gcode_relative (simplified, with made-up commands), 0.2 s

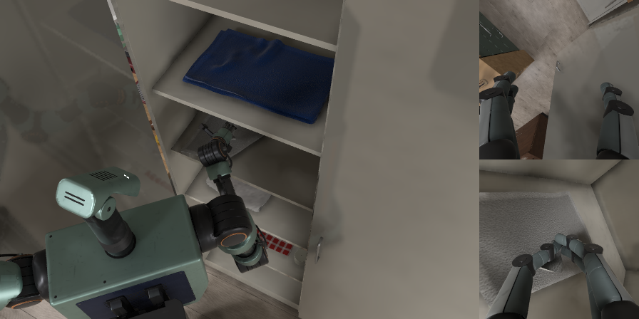R 561 -346 384, 73 -34 -59, 18 -74 65, 0, tips 0 -5 146, 12 2 147, -12 9 148. L 314 326 594, 0 0 -100, 0 -100 0, 126, tips 0 75 145, 12 -74 147, -12 -74 147. Camera -436 -177 1691, 55 -11 -83, -29 -96 -6

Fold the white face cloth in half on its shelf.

T1 G91 G1 X22.3 Y20.9 Z2.5 A-2.4 B1.1 C6.0 S0.0
T2 G91 G1 X0.0 Y0.1 Z0.0
